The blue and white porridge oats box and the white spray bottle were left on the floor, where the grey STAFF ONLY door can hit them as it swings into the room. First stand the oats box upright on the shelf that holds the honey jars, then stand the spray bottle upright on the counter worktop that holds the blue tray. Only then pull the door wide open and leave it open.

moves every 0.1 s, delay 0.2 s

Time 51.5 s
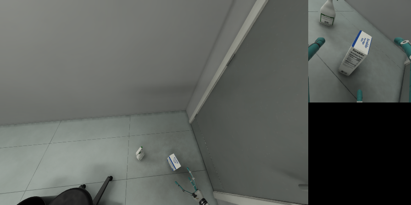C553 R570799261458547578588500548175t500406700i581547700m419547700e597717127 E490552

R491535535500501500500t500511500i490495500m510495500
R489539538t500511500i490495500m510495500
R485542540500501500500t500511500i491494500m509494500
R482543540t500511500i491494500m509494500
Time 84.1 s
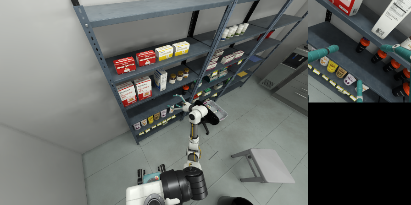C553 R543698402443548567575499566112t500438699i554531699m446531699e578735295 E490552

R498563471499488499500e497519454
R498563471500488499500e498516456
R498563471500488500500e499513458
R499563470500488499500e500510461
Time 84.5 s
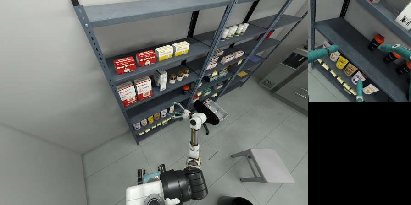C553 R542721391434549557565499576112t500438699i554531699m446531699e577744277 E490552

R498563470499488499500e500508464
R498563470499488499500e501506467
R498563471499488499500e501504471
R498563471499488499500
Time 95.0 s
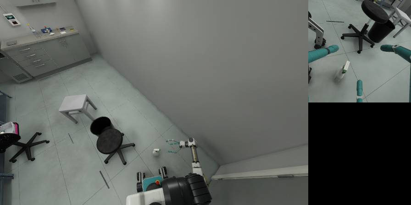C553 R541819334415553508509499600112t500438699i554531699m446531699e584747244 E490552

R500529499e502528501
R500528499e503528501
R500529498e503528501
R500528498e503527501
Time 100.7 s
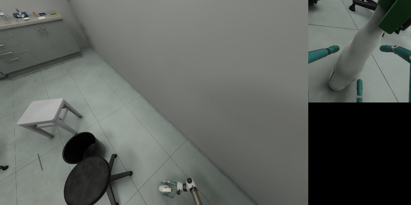C553 R524840240413550501500499600108t500440699i552530699m448530699e583733179 E490552

Rt500506500i495497500m505497500
Rt500506500i495497500m505497500
Rt500505500i495497500m505497500
Rt500501500i495497500m505497500
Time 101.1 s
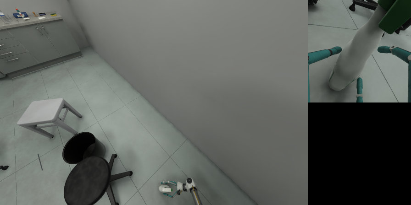C553 R524840240413550501501499600094t500448699i546526699m453527699e583733179 E490552

Ri496498500m505497500
Ri496498500m504497500
Ri496498500m504497500
Ri496498500m504498500
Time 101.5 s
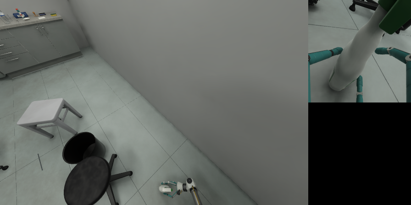C553 R524840240413550501500499600084t500449699i540523699m460523699e583733179 E490552

Ri496498500m504498500
Ri496498500m504498500
Ri496498500m504498500
Ri496498500m504498500
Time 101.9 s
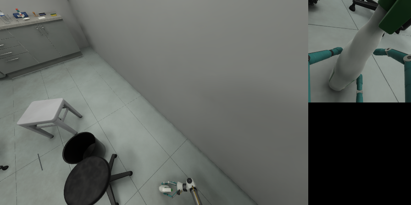C553 R524840240413550501501499600078t500449699i536521699m464521699e583733179 E490552

Ri496498500m504498500
Ri496498500m504498500
Ri496498500m504498500
Ri496497500m504498500
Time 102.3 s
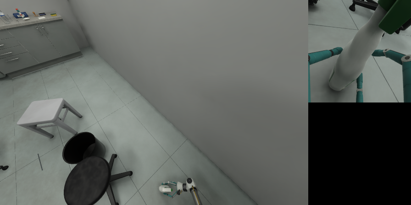C553 R524840240413550501501499600070t500449699i531519699m469518699e583733179 E490552

Rm504498500
Ri497498500m504498500
Ri496498500m504498500
Rm504497500
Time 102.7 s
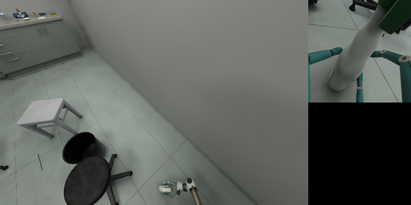C553 R524840240413550501501499600063t500449699i527516699m473516699e583733179 E490552

Ri496498500m499500500
Ri497498500
Ri496498500
Rt500508500i492495498m510493498
Rt500524497i475485491m528483491
Rt500538492i461476481m542475481
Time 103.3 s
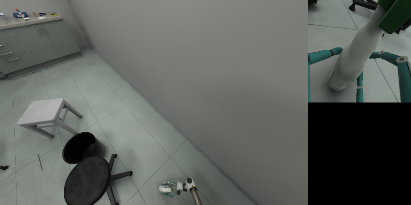C553 R524840240413550501501499600059t500448699i522514699m474516699e583733179 E490552

Rt500542490i462473479m537474481
Rt500547488i473471483m526472485
Rt500543490i480469486m518471488
Ri481468486m517470488
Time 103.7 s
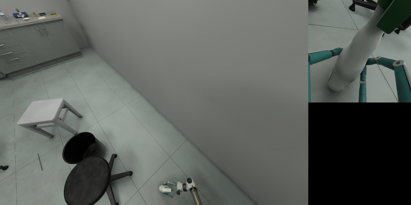C553 R524840240413550501501499600038t500451699i505513695m495513694e583733179 E490552

Ri482467486m516469488
Ri483467486m514469488
Ri485466487m513469489
hold
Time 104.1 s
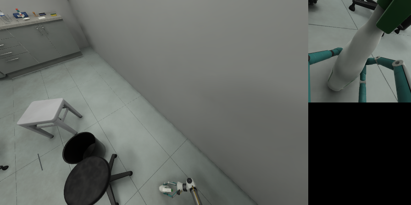C553 R524840240413550501501499600037t500450699i505512695m495512695e583733179 E490552

Ri487466487m511469489
Ri488466488m509469490
Ri489465487m508469490
Ri490465488m507469491
R500497499t500546490m506468491
R500492499
R500484499
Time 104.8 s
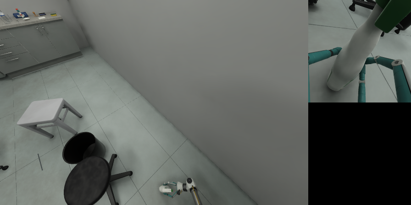C553 R524840240413550501501499600037t500449698i505510695m495510695e583733179 E490552

R499472500i491467489
R499461501
R501449501499501500500i496468490m511470489
R502441502499502500500
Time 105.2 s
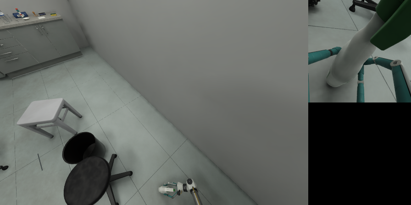C553 R524835239413550501500499600037t500447698i502509695m491508697e586733172 E490552

R504433504500505501500
R505430506500509501500
R508429510500514501500
R510430513500518501500
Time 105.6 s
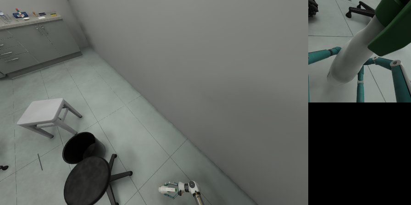C553 R525818241414550503504499600037t500447698i502509695m491508697e592730158 E490552

R512437516500521501500
R514444518500523501500i497468491m512470488e491492460
R514451519500524501500e484494463
R514455519500525501500
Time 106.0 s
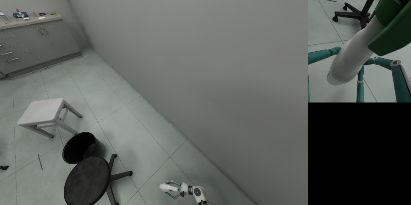C553 R528798246416550520523499597037t500447698i502509695m491508697e594726144 E490552

R514457519500525501500
R514457520500525501500
R514457520500525501500
R513457520499526500500
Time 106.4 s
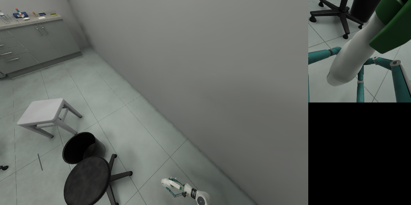C553 R533785254424550541547499588037t500447698i502509695m491508697e587724133 E490552

R513457520499526500500e450501482
R513457520500525500500e444502487
R512460519500523501500
R511465517500520501500t500548489i498468491
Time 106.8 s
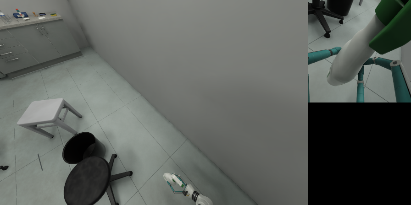C553 R538772262438551560570500572037t500447698i502509695m491508697e573724126 E490552

R508471514500517501500
R506476510500513500500
R504483506500509500500
hold
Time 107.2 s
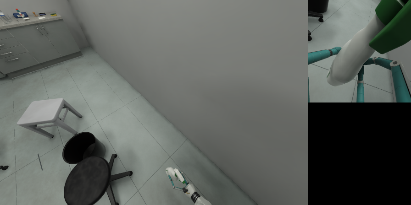C553 R543762268452550572583500555037t500447698i502509695m491508697e558725125 E490552

hold
Ri499469491m513470487
hold
hold
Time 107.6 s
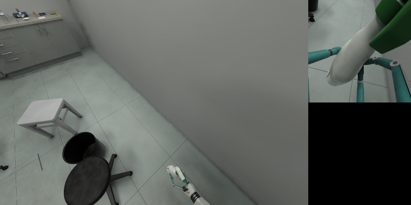C553 R544760270456551574586500551037t500447698i502509695m491508697e555725126 E490552

R499496499500500501500
R499493500e504499501
R499489500e507496501
R500483500e509492501
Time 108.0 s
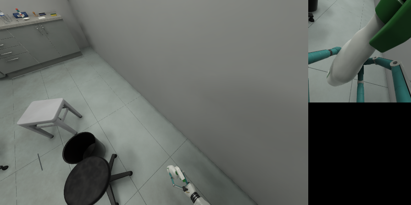C553 R544760270456550575586500550037t500447698i503509695m491508697e555725126 E490552

R500479500e509488500
R500474500501500501500e509485500
R500470500e508482500
R500466499e508480501
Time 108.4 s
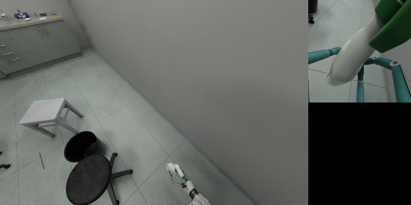C553 R543761275456550575586500550037t500447698i503509695m491508697e556727131 E490552

R500462499e507479502
R499462499i499470492e506478502
R499464499e505477502
R500465499500500500500e505476502
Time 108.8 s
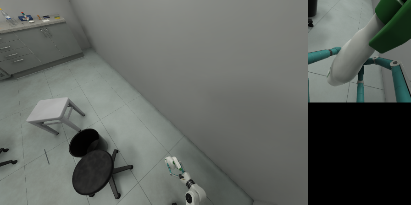C553 R540764291456549575586500550037t500447698i503509695m491508697e555734146 E490552

R500464499e505476502
R500466499e504476502
R500467499e504476502
R500468499e504476502
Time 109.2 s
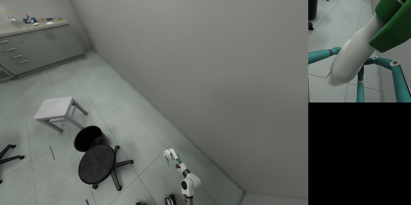C553 R537768307456549576586500550037t500447698i503509695m491508697e553740162 E490552

R500469499e504475502
R500468498e503475502
R500468498e503475501
R499467498e503475502
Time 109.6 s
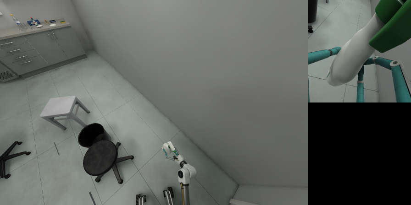C553 R534770321456549576586500550037t500447698i503509695m491508697e551745176 E490552

R499468499e503475502
R499469499e503474502
R500468499e503474502
R500469498e503474501
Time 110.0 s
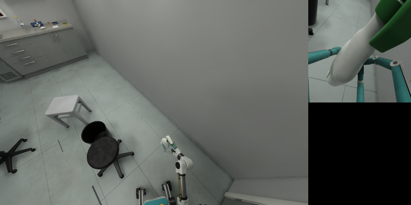C553 R531773336456549575586500550037t500447698i503509695m491508697e549747191 E490552

R500469498e503474501
R500470498e503474501
R500470498e503474502
R500471499499500500500e503474502
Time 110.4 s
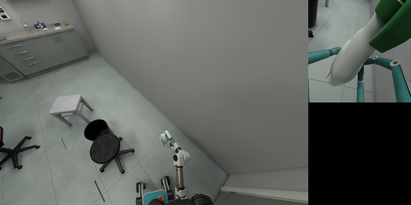C553 R529774349456549575586500550037t500447698i503509695m491508697e547750204 E490552

R499469499e503473502
R499468498m514470487e503472502
R500468498e503472501
R500468498e503472501
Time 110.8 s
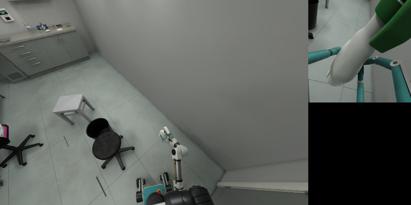C553 R527776359456549575586500550037t500447698i503509695m491508697e545751215 E490552

R500469498e503472501
R500470498e503472501
R500471498e503472501
R500470498e503472501
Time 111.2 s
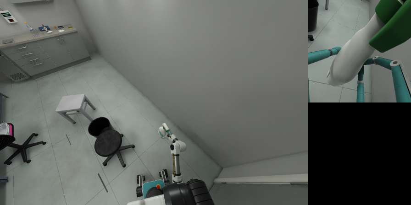C553 R525776369456549575586500550037t500447698i503509695m491508697e544751224 E490552

R500470498e504472501
R500469498499500500500e504472501
R499470498e504472501
R499470498e503472501
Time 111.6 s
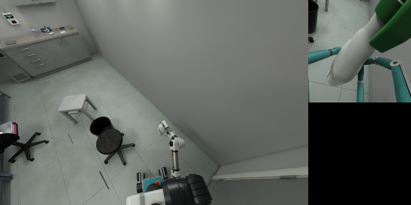C553 R524777375456549575586500550037t500447698i503509695m491508697e543752230 E490552

R499470498e503472501
R500472498e504472501
R500475498e504472500
R500480498e505476500
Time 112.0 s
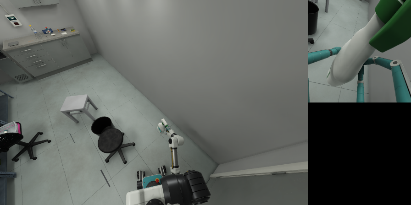C553 R523778381456550575586500550037t500447698i503509695m491508697e543752236 E490552

R499484498e504483501
Re504490501
hold
hold
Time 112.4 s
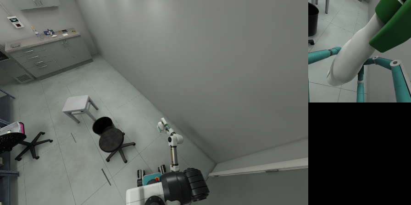C553 R523779383456550575586500551037t500447698i503509695m491508697e543753238 E490552

hold
hold
B501500501
B505497503
B510492507
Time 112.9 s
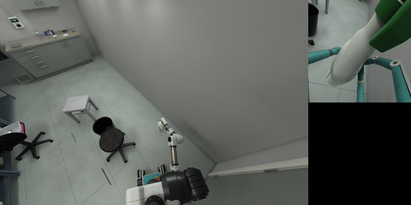C553 R522780384456550575586500550037t500447698i503509695m491508697e543753239 E490552

R501497500499500501500 B516487511
B522483515
B527479519
B531476523
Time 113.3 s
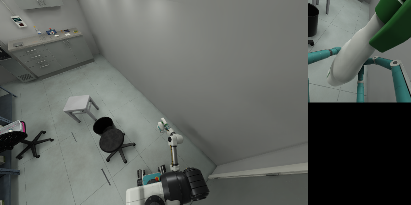C552 R524780384456550575586500550037t500447698i503509695m491508697e546753242 E490552

B536472526
B541469529
B545467532
B548465534
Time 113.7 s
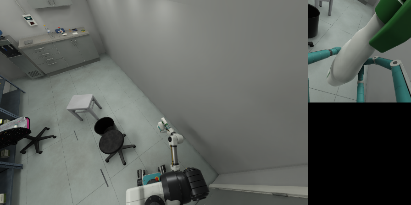C552 R524780385456550574586500550037t500447698i503509695m491508697e546753243 E490552

B551462536
B554460538
B556459539
R499497499 B558458540
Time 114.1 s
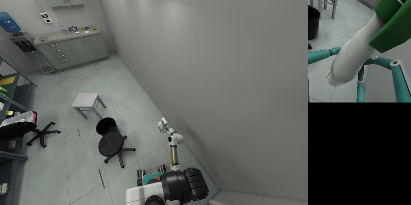C553 R523780384456550574586501550037t500447698i503509695m491508697e546753244 E490552

B559457541
B559456541
B558457541
B558457541
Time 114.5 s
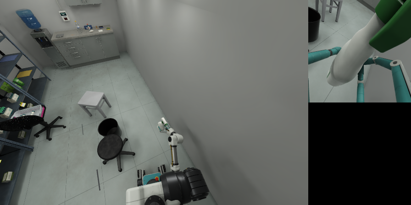C553 R523780384456550574586501551037t500447698i503509695m491508697e545753243 E490552

B557458540
B555460539
B552462537
B549463535
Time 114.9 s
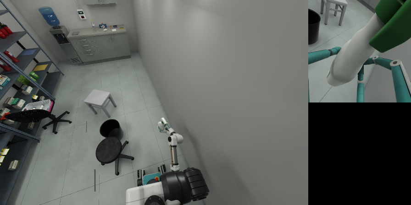C553 R522780384456550574586501551037t500447698i503509695m491508697e544753242 E490552

B546465532
B542468530
B538471527
B534475524
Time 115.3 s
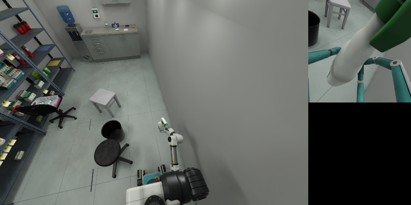C553 R522780384456550574586501550037t500447698i503509695m491508697e543753241 E490552

B529479520
B523482517
B518486513
B513490509
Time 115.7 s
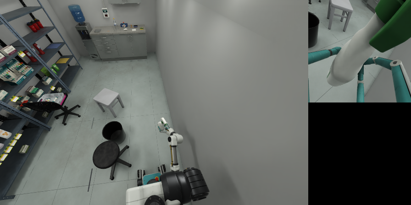C553 R521780383456551574586501551037t500447698i503509695m491508697e542753238 E490552

B507494505
B503498502
B502500501
B505500500
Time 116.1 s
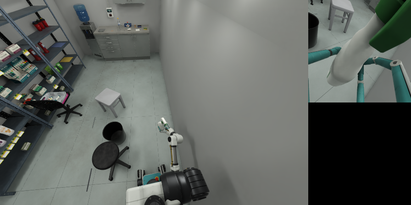C553 R521780383456550574586501551037t500447698i503509695m491508697e542753238 E490552

B509499500
B513498501
B516498501
B520498501
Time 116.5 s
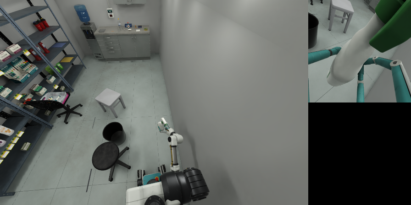C553 R522779384456550574586500551037t500447698i503509695m491508697e543753239 E490552

B523499501
B527498502
B530498502
B533497502
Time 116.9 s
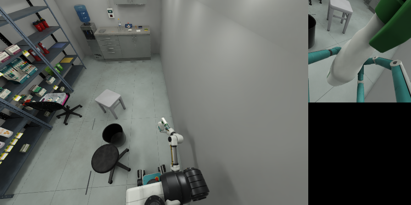C553 R522780384456550574586501551037t500447698i503509695m491508697e543753239 E490552

B536497502
B539497503
B542497503
B545497503
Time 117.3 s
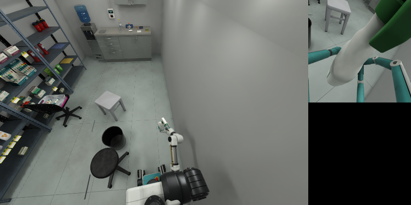C553 R523780384456550574586501551037t500447698i503509695m491508697e544753239 E490552

B548496503
B551496503
B553496503
B555495504
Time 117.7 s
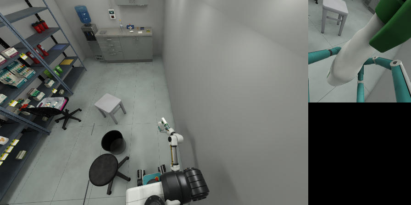C553 R523780384456550574586501551037t500447698i503509695m491508697e543753242 E490552

B558495504
B561495504
B562495504
B564495504
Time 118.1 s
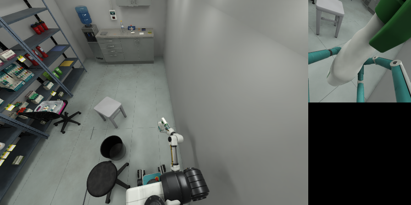C553 R522780384456550574586501551037t500447698i503509695m491508697e543753243 E490552

B566495504
B568495504
B570495504
B571494505
